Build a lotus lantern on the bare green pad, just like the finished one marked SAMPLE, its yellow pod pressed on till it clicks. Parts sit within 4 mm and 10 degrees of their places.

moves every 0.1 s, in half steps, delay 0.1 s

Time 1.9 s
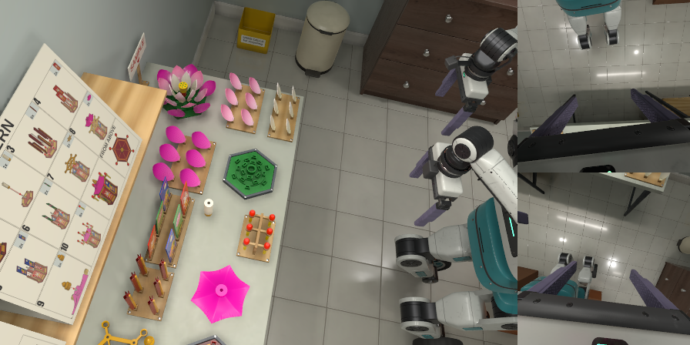C560 R661733439500600500510500600128e719694478 L632741374500600500490500400128e676688315

hold
B502500500
B508500498
B516500496
B525500495
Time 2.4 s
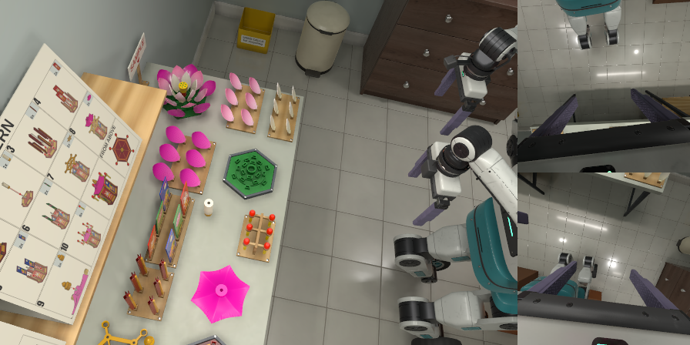C560 R660733440500600500510500599128e718694479 L630740375500600500490500400128e675688316

B533500494
B539500492
B545499491
B552499490
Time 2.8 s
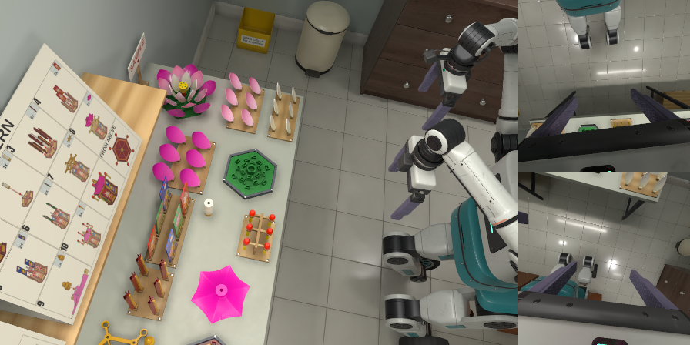C560 R646733443500600500512500599128e707694480 L615740379500600500488500401128e661688318

B557499488
B561500487
B565500487
B568499486
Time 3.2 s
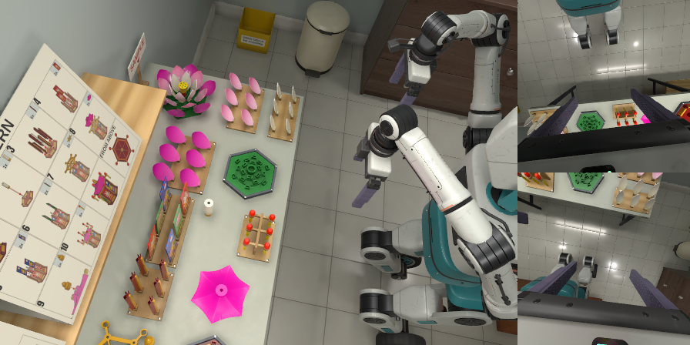C560 R623733450500600500516500599128e686694484 L590740386500600500484500401128e634688324

B569499486
B569499486
B570499486
B569499486
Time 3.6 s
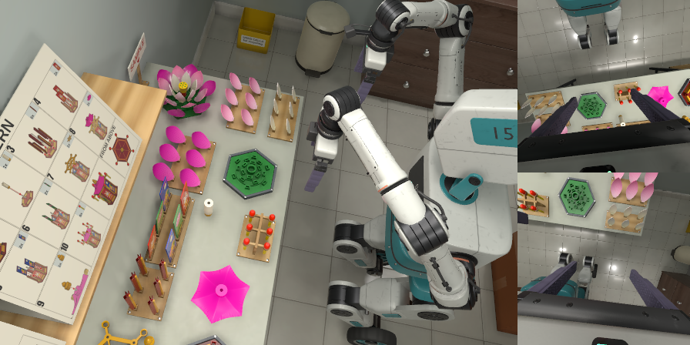C560 R597733458500600500520500598128e661694490 L561741396500600500480500402128e603688332

B567499486
B564499486
B560499487
B555499489
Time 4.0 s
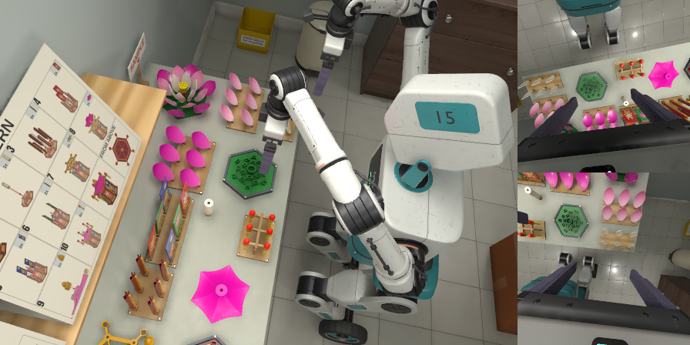C560 R572733468500600500524500597128e637694497 L533741408500600500476500403128e572688342

B550500490
B544500491
B537500492
B530500494
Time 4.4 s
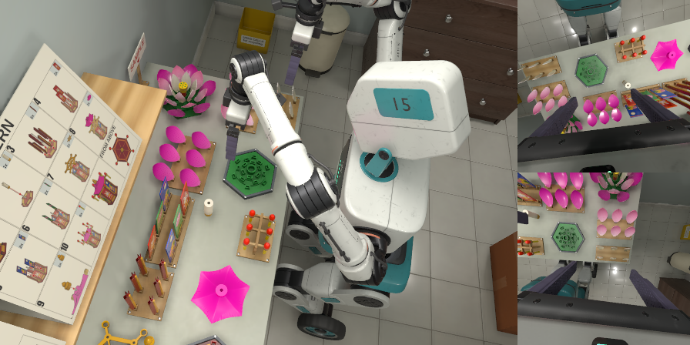C560 R553733475500600500527500596128e619694503 L513741416500600500473500404128e549688350

B522500496
B514500497
B506500498
hold
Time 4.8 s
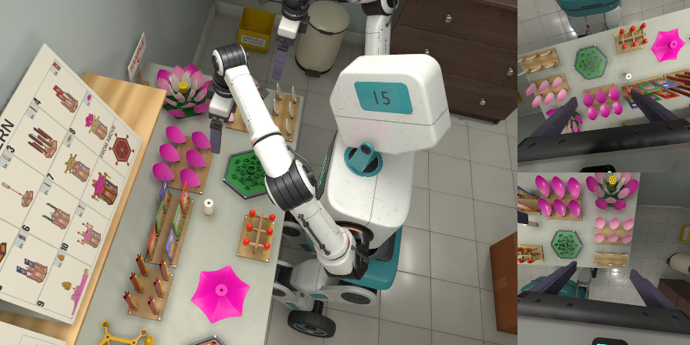C560 R546733478500600500528500596128e611694506 L506741420500600500472500404128e538688354

hold
hold
hold
L492508492505492503460
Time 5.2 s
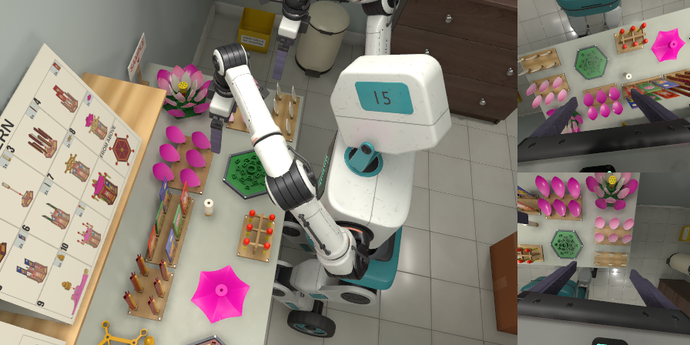C560 R547733478500600500528500596128e611694506 L506741420500600500472500404128e538688354

L478518480510480509460
L459528460513464514460
L440536443516448517500e495492414
L425542429520434518460e485508399
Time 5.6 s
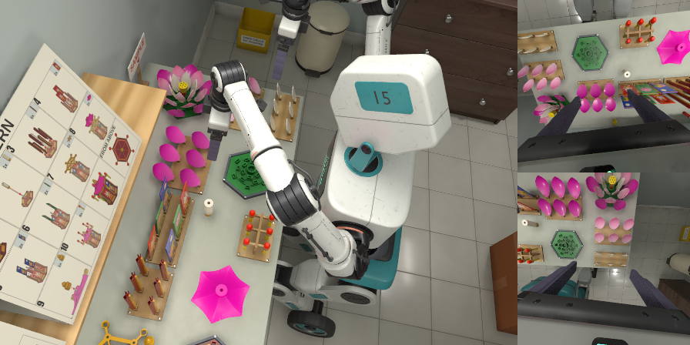C560 R547733478500600500528500596128e611694506 L499745414491599507492506401101e538686344

L417546421522426518460e477522397
L414546418525426517460e476532399
L414544418527426515460e479540404
L414544416532426512460e477554405
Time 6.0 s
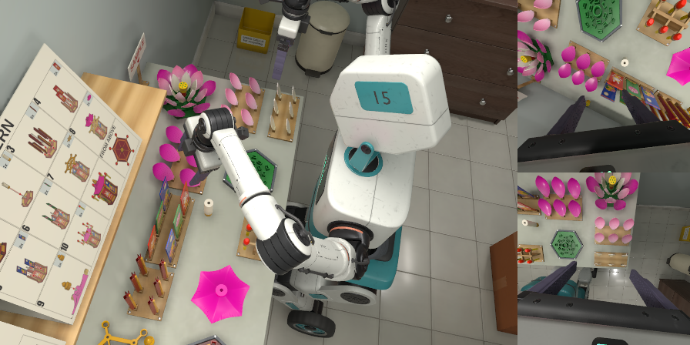C560 R547733478500600500528500596128e611694506 L481755397473595515542526413088e534690322

L414544416534428513500e484556409
L412544416536430511460e491562415
L414542418541430508481e490572419
L411540419544432507500e492576428
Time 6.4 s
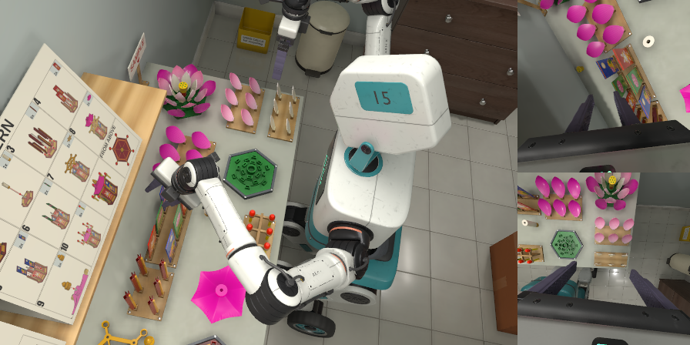C560 R547733478500600500528500596128e611694506 L462765378455587520576549457044e530703302

L411538419545436503500e497574439
L410538417546438497500
L410538417545438493500
L417538415546438489500
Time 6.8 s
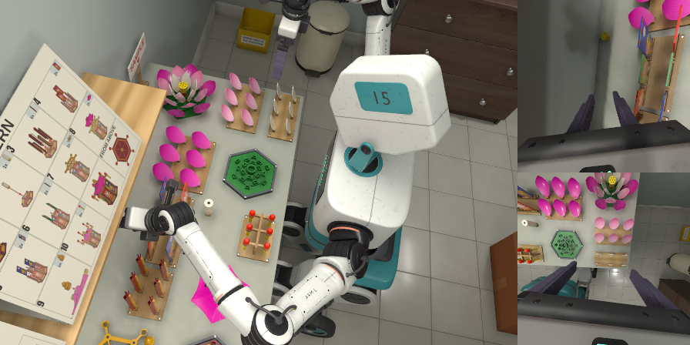C560 R547733478500600500528500596128e611694506 L442774360445580524583553516044e529719288

L421540412547440485500
L429542405548442481500
L439542402547442477500e496532491
L448548398542446474500e489526501
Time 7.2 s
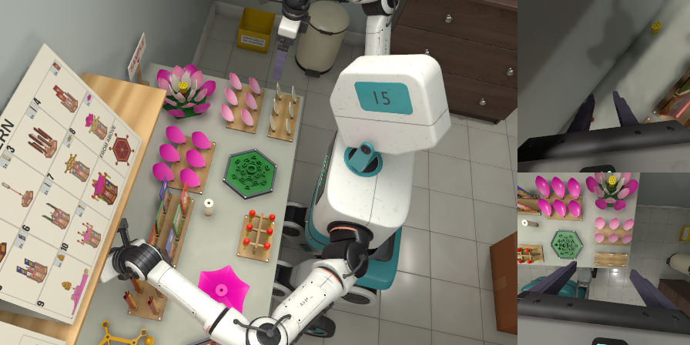C560 R547733478500600500528500596128e611694506 L425783340444578527569527567044e528728284

L457554400530452471500e477522517
L471558410510464468500
L483552430494478467500
L490540460489490477500
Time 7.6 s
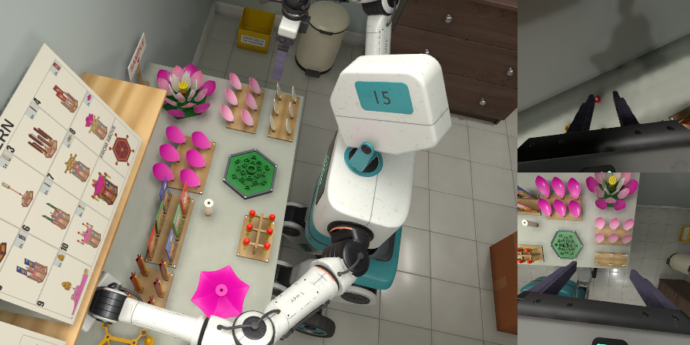C560 R547733478500600500528500596128e611694506 L417795319455586524547500588044e523733288

L491526487493496488500
L494514499
L498504501496500499500
hold
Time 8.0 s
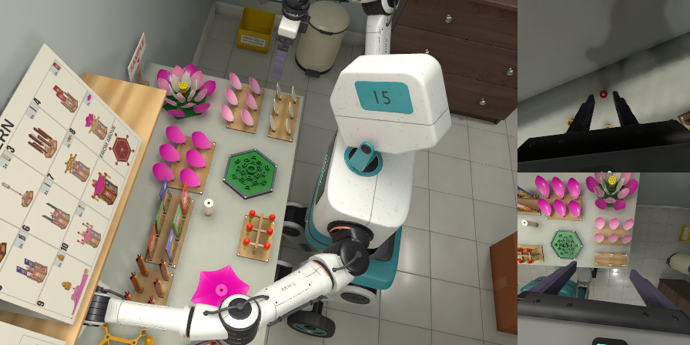C560 R547733478500600500528500596128e611694506 L416800316462590519544499590044e516736297

hold
L496510501
L491520504
L488526507
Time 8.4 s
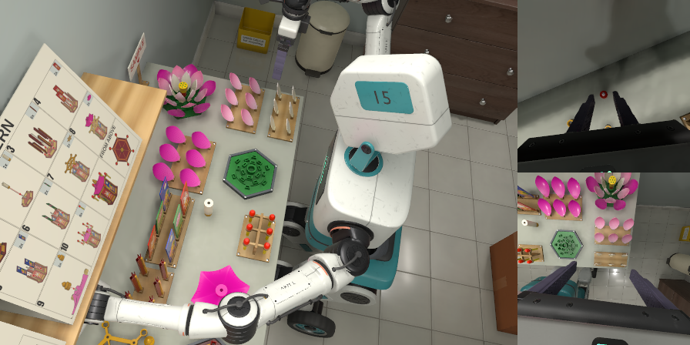C560 R547733478500600500528500596128e611694506 L415802316462591518544500590044e516736298

L488524505
L491520504
L496514501500500500460
L498506501500500500460
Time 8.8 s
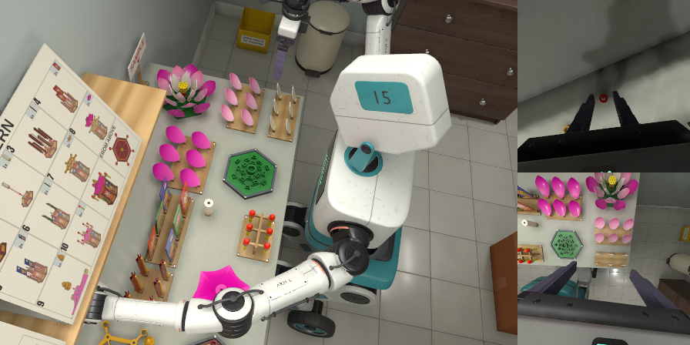C560 R547733478500600500528500596128e611694506 L413806317462591518544500590044e514739301

L500500502500500500460
hold
L500500498500500502476
hold
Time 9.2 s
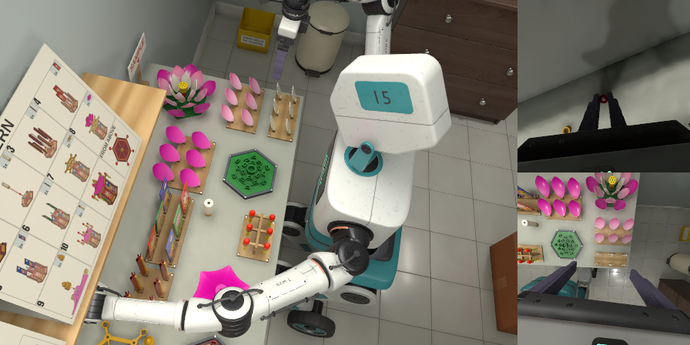C560 R547733478500600500528500596128e611694506 L413807318462591518544500590019e513740302

L500496500
L499478506501500502500
L498458516502502507500
L505448536502504517500
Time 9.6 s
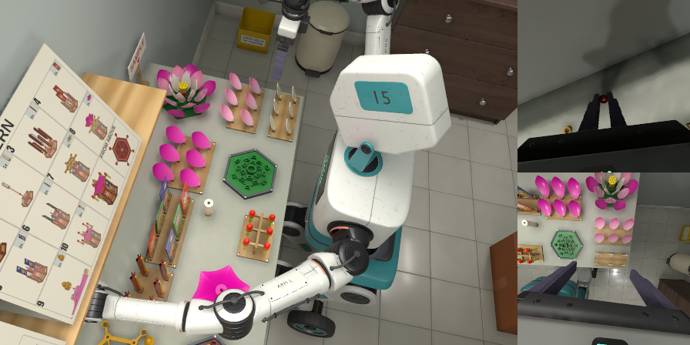C560 R547733478500600500528500596128e611694506 L413803319460590519544501590019e514738300

L515448555502508523500
L528446569504510526500
L545444584502512525500
L560444596498512524500
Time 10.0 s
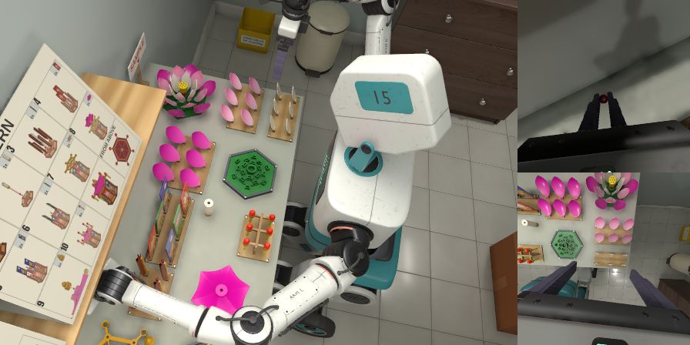C560 R547733478500600500528500596128e611694506 L417792331446581522548508587019e522732290

L576450598496512522500e534494465
L585458594496512517500e526504472
L589458587495512513500e519494484
L590452583496510507500e511478499
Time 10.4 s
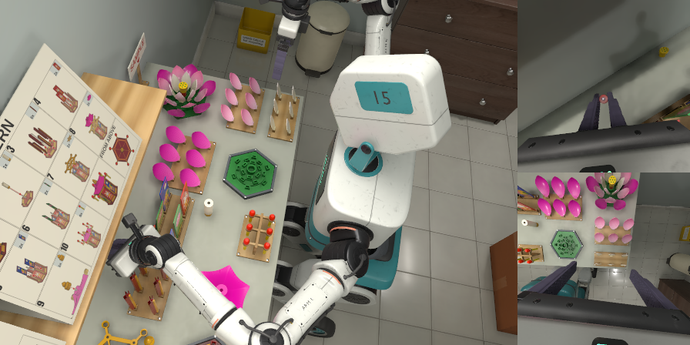C560 R547733478500600500528500596128e611694506 L434781352435572525553519582019e530729282

L591450581496508501500e504468509
L593452580497508495500e497464520
L599460581498508491500e495458528
L603470580497506489500
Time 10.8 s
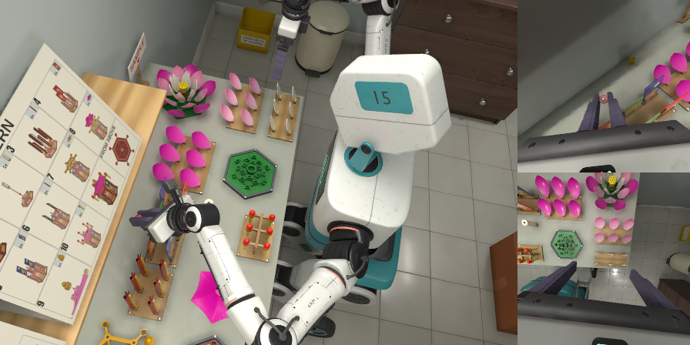C560 R547733478500600500528500596128e611694506 L454770369436572527558522579019e531723283

L605486581497506487500
L610500580498506485500
L610512580498506483500e486454556
L610520580498506483500e486454564
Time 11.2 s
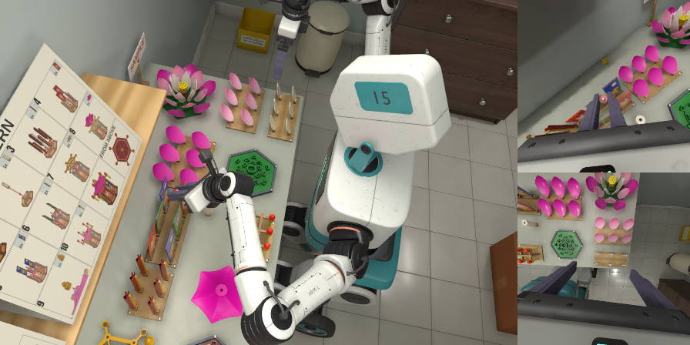C560 R547733478500600500528500596128e611694506 L478767387444578529563518576019e529714292

L608530579500506484500e484460572
L604538578500506484500
L601542580498506483500
L601546580498506483500
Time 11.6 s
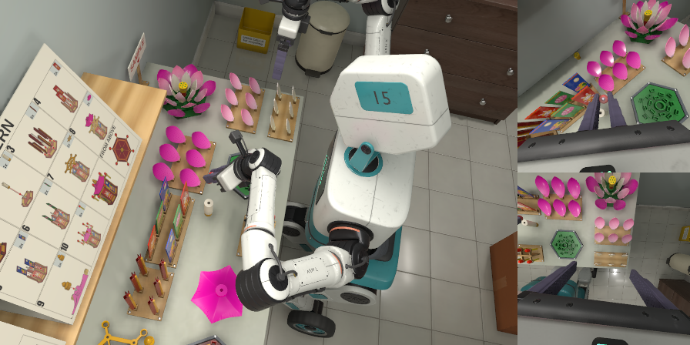C560 R547733478500600500528500596128e611694506 L501774404454584530567511573019e525704308

L599550579500506484500
L596552576500506484500e490490603
L589558570500504484500
L574558558501504488500
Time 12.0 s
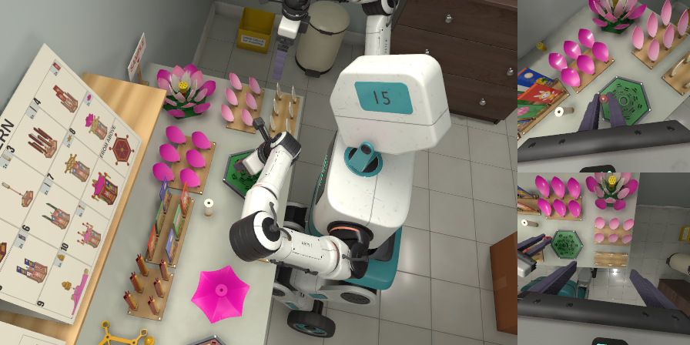C560 R547733478500600500528500596128e611694506 L522785421466589530571504571019e522701331

L545552534502504492500
L517538513
L503520503
hold
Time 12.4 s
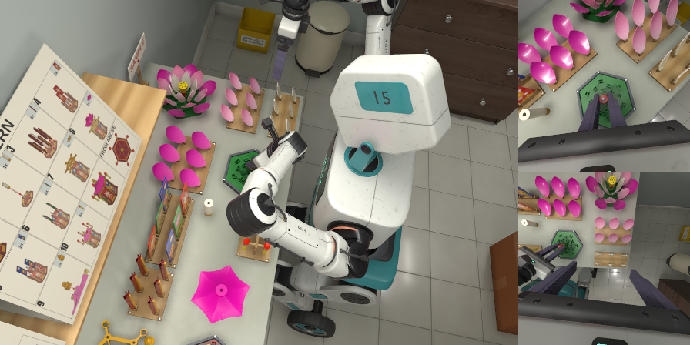C560 R547733478500600500528500596128e611694506 L531795427471591531572500569019e520703345

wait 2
L498500500
L498502500
L498510500
L498516500
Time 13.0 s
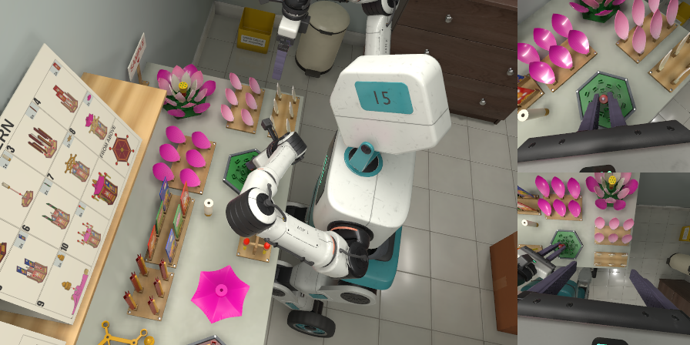C560 R547733478500600500528500596128e611694506 L531796427471590531572500569019e520704345

L500520500
L500518500
L500514500
L500510500
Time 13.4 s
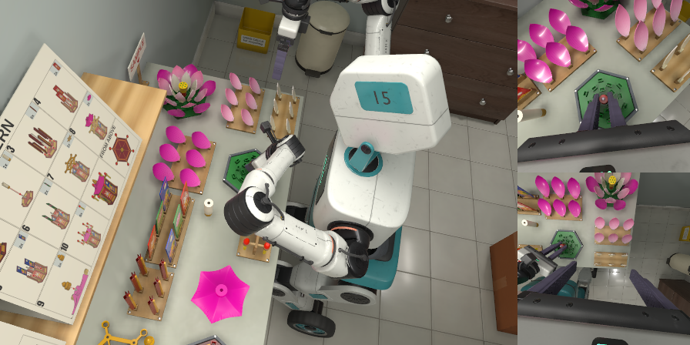C560 R547733478500600500528500596128e611694506 L531799427471590531572500569019e519706346

L500506500
hold
hold
L500502498500500500521
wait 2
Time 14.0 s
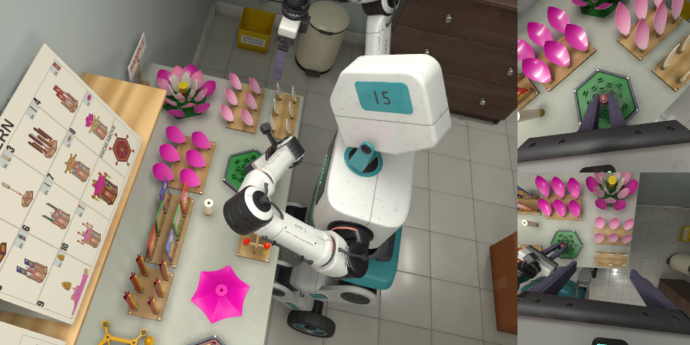C560 R547733478500600500528500596128e611694506 L531801427470590531572500569019e519706347

L500502500
hold
hold
L500486500
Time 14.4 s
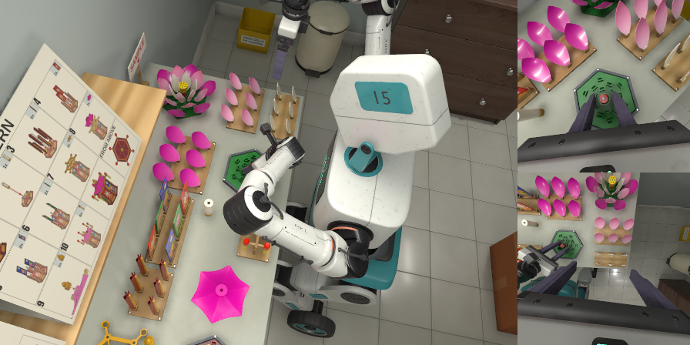C560 R547733478500600500528500596128e611694506 L531801427470590531572500569040e519706347

L500462500e510480484
L486434498500500500510e513474464
L466408495502502500500e514476446
L438412492504504501500
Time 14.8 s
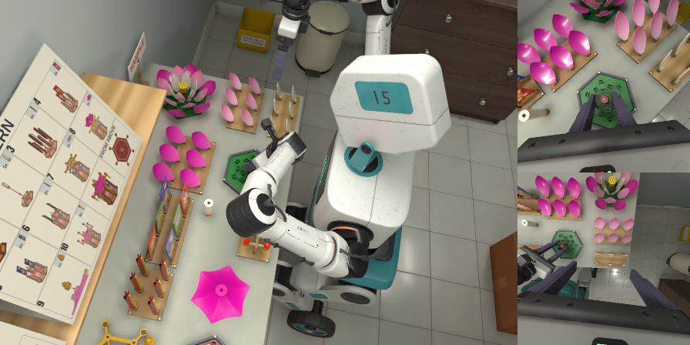C560 R547733478500600500528500596128e611694506 L529793427470590531572500569040e521703343

L404436488505504503500
L380468484505506505500
L371492481505506505500
L368508483507506506500
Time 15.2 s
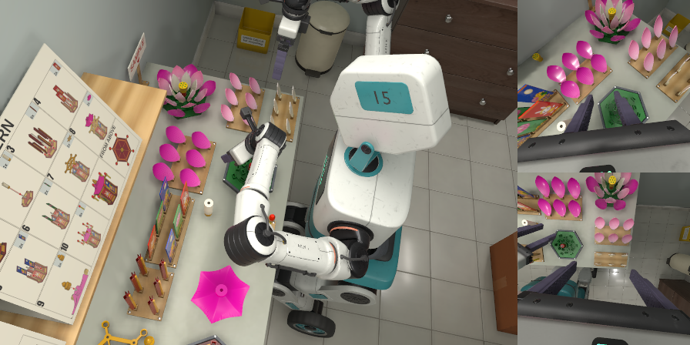C560 R547733478500600500528500596128e611694506 L510778425470589535575499566050e519705328

L370520483507506506500e481548462
L371528481506506508500e483546471
L373530482506506508500e483548479
L372532484506506508500e481554487
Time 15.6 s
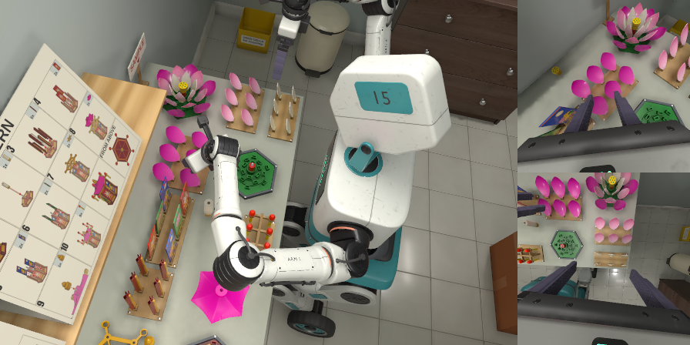C560 R547733478500600500528500596128e611694506 L482782421469586541578499563050e514716319

L372534484506506508500e480556497
L372534484508506508500e482550508
L373534486509506506500
L378540493507506506500
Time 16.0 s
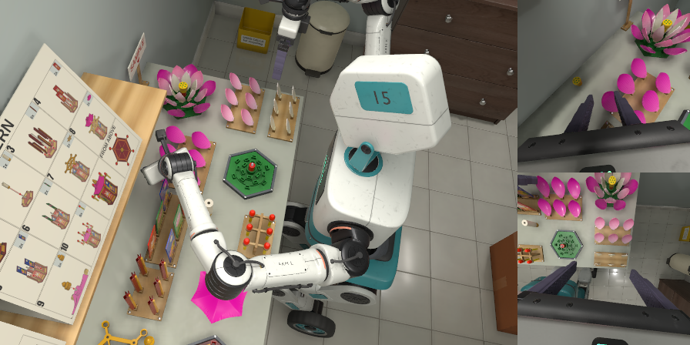C560 R547733478500600500528500596128e611694506 L454790417467582546581499559050e510728319

L387550504504504507500
L416550515504502507500
L453542523
L480526520
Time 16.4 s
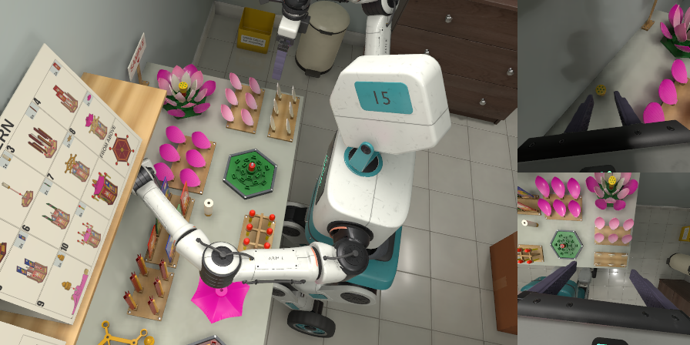C560 R547733478500600500528500596128e611694506 L430800416467580551583500556050e506741329

L495510513
hold
hold
hold
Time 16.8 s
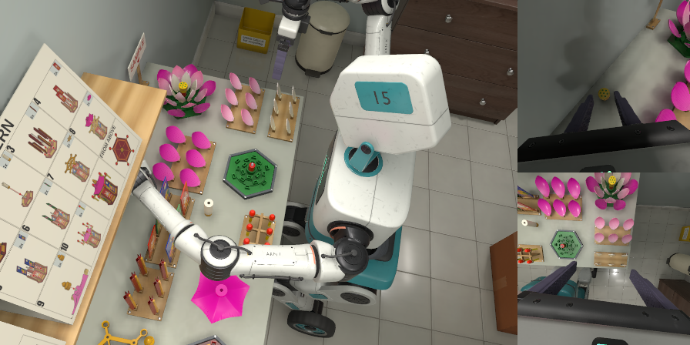C560 R547733478500600500528500596128e611694506 L427803419466579551583500556050e505744333

hold
L496508507
L493516513
L492522516
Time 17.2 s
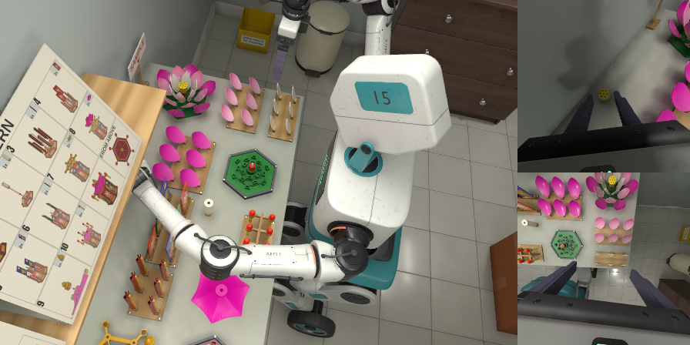C560 R547733478500600500528500596128e611694506 L427804419465579551583500556050e505745334

L488522514
L491518510
L496512507500500500460
L497504503500500500460
